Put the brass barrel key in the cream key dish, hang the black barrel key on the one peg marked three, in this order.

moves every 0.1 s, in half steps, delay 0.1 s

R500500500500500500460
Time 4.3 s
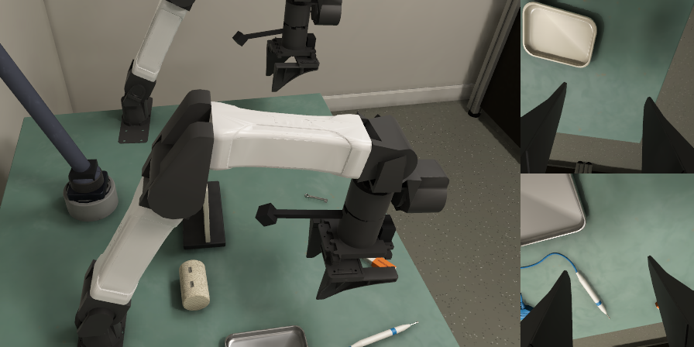C541 R528650360499600502492498600075 L514652505500600498490502599075

R491494506497502498460
R477482518492502495460
R457466535487502490480
R436448554482502484500
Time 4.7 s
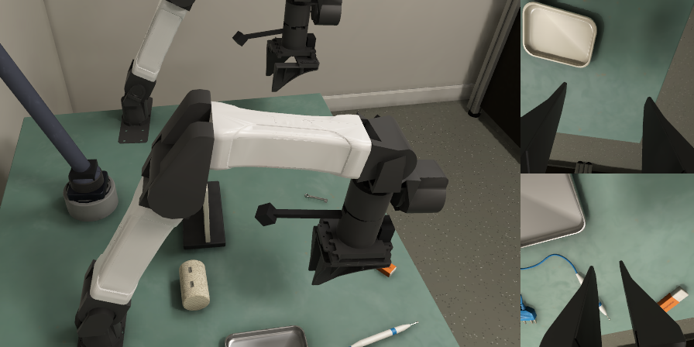C541 R527650361498600501492498600022 L514652505500600498490502599075

R423428570479498473500
R416418575478498463500
R408420575482496458500
R407426574486496451500
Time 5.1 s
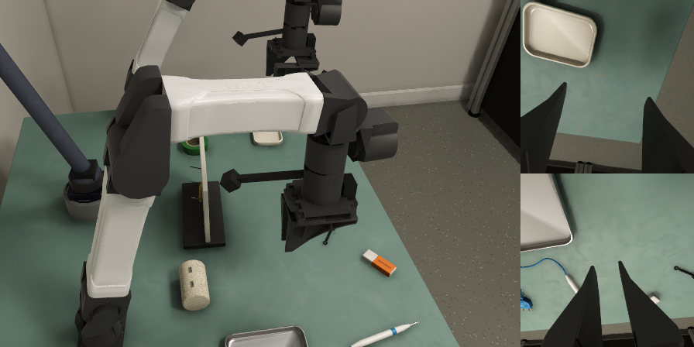C541 R515641373507600495485506599022 L514652505500600498490502599075

R406436575492494445500
R403444576498492440500
R400454577507492436500
R397462577519490432500
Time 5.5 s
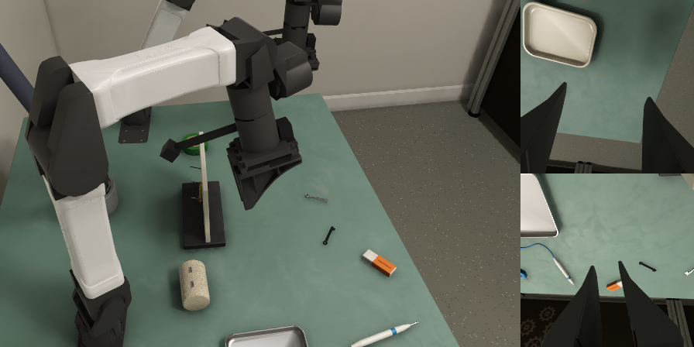C541 R498632386530595494476513596022 L514652505500600498490502599075

R399480578528492433500
R399500583537494433500
R410530588543502439500
R426562593547510444500
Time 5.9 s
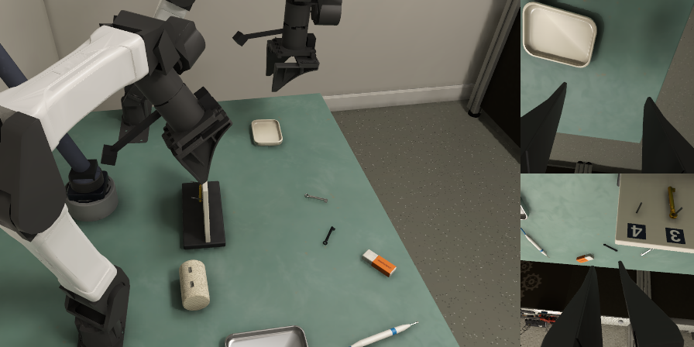C541 R478630398554584510464512593022 L514652505500600498490502599075

R450582584547520451500
R470592574548526457500
R492584559544528464500
R509576546535526470500
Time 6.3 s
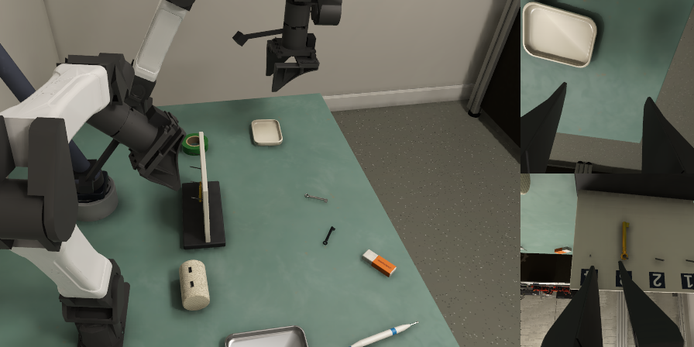C541 R466644406568570520466507594022 L514652505500600498490502599075

R521560530524522477500
R529540514514516481500
R526522507508510486500
R521510504
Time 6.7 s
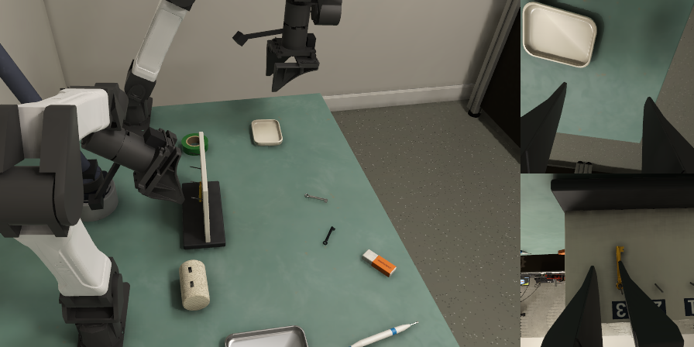C541 R467653409576562519474503597022 L514652505500600498490502599075

hold
hold
R512504503503506495496
R517498522513510501500
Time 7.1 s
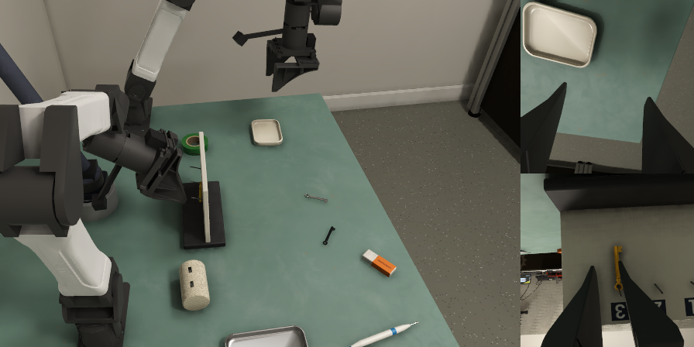C541 R468653410577561519475501597022 L514652505500600498490502599075

R523494543525516506500
R532494551530522509500
R534494552530524509500
R529494549527520510500
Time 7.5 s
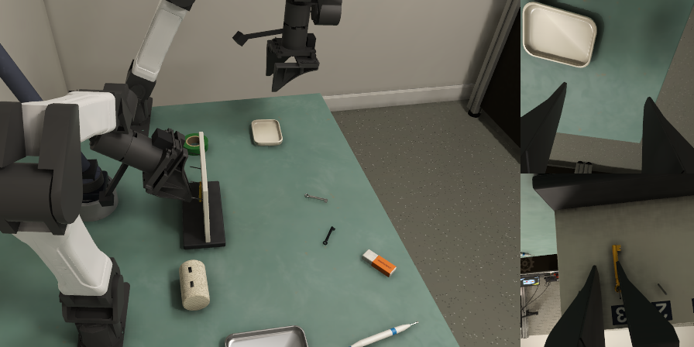C541 R472653411578560517481496598018 L514652505500600498490502599075

R521496539522516507500
R511498531
hold
hold
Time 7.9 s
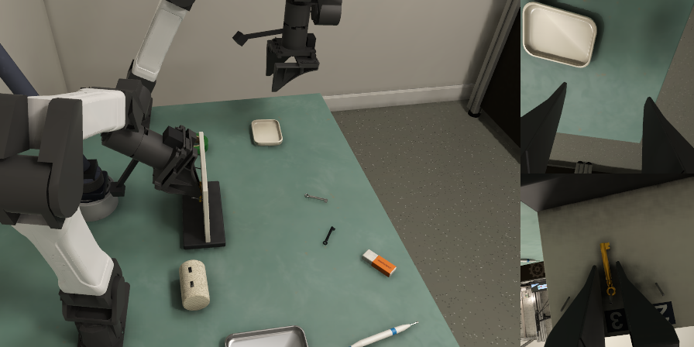C541 R476653414579560515488490599018 L514652505500600498490502599075

R501496522
R502496520508504505482
hold
hold
hold
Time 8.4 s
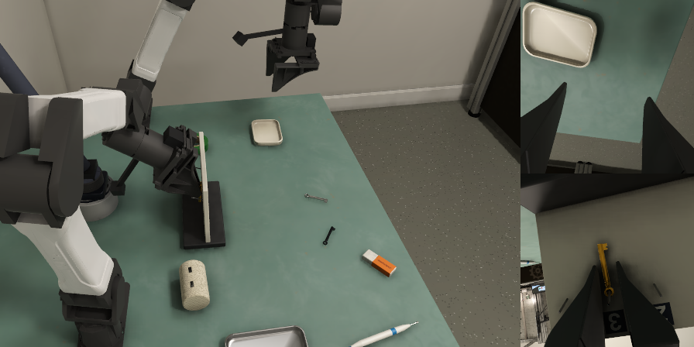C541 R475653414578560516489489599018 L514652505500600498490502599075

hold
hold
hold
hold
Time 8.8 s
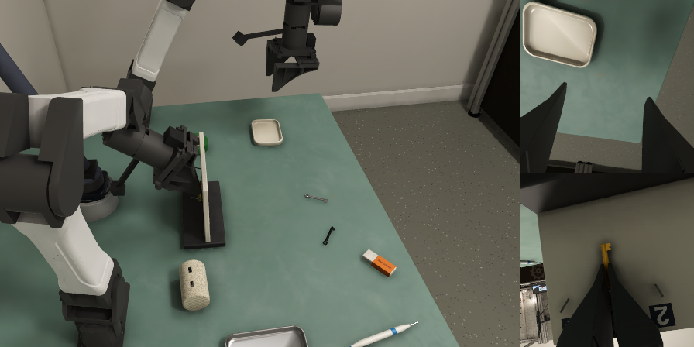C541 R476654414578561515489490599004 L514652505500600498490502599075

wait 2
R494486513508500503500 L497500512500496500500
R488480504508498503500 L496500526500492500500
R481476500507496504500 L493500545500484500500
R476474497505492503500 L491500563500478500500
R471472494505490503500 L490500572500476500500
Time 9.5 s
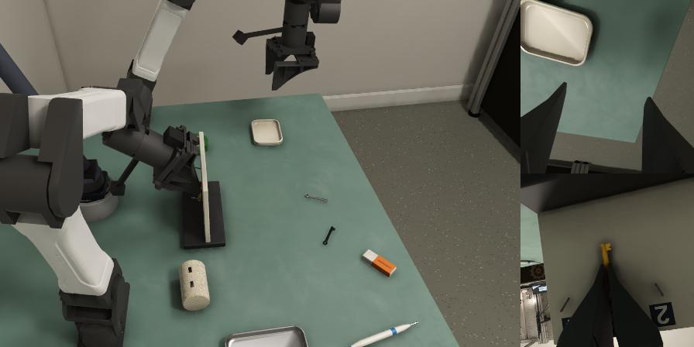C541 R475653414578561516488490599004 L514652508500600498486502599075

R464472494502486504500 L489500574500476500500
R460472492502484504500 L490502562500478500500
R456472491501484506500 L490502550500482500500
R454476497500490514500 L494502532
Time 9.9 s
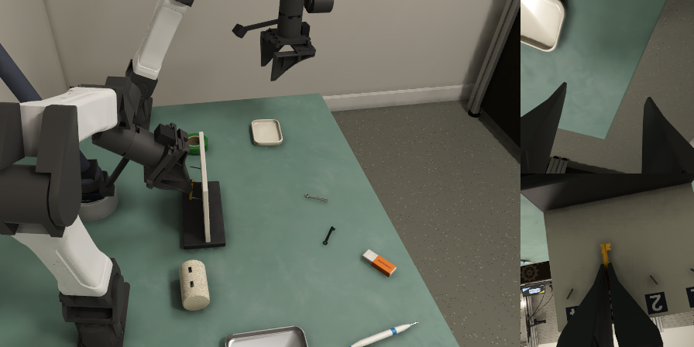C541 R470651413576562521481490598004 L512652519501600499474502597075

R451478510499496528500 L497502517
R446470537504504547500
R440464566506508565500
R440464597508514581500
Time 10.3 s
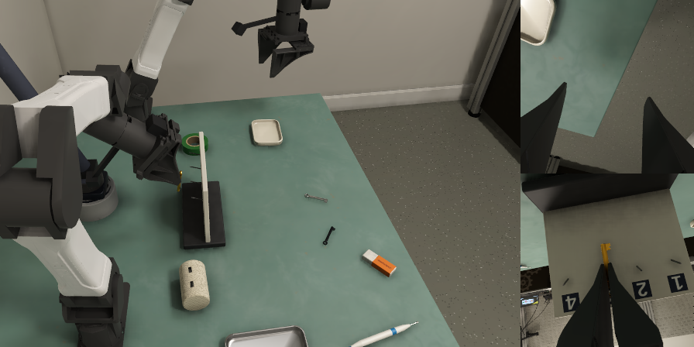C541 R465647416569568525479486597004 L511652522501600499471501596075

R443464618513518593500
R456468635516522599500
R467474647517524600500
R484486653519528597500
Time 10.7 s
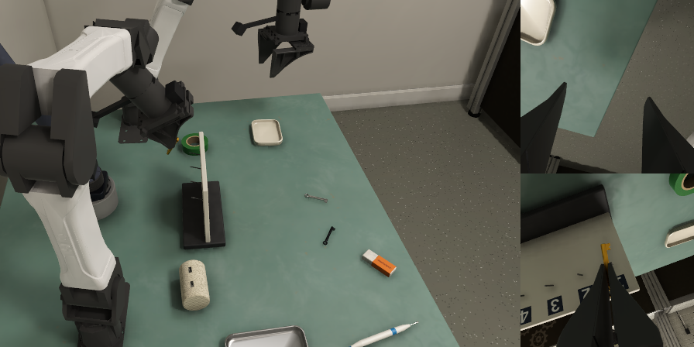C541 R461639435543586527494472596004 L511652522501600499471501596075

R502496655518534592500
R524512650518538584500
R547524640517542579500
R571538632517546572500
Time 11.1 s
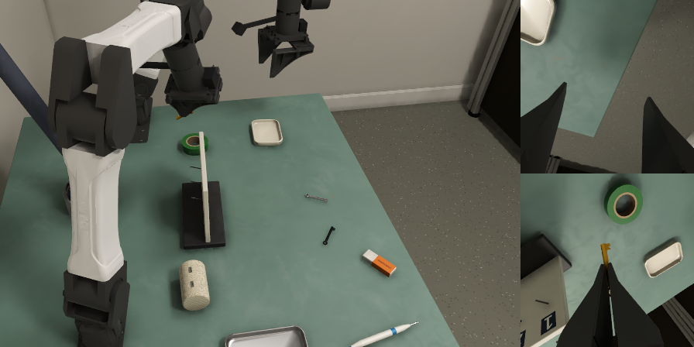C541 R466638459513593534521464591004 L511652522501600499471501596075

R590546624518548566500
R606552618519550559500
R618556609522552556500
R630554593522552552500
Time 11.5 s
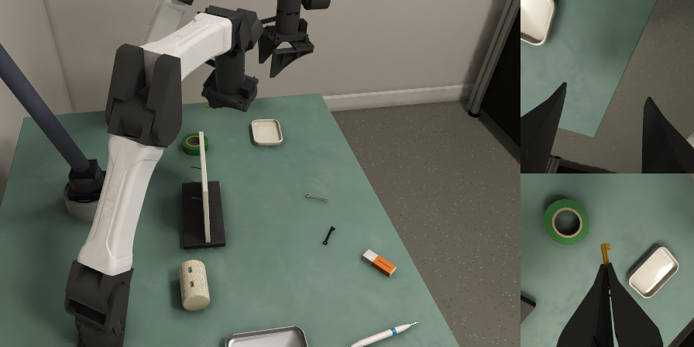C541 R481645477497591541549465580004 L511652522501600499471501596075

R642552579524552548500
R638548563524548541500
R626548544521544534500
R596562524514534530500
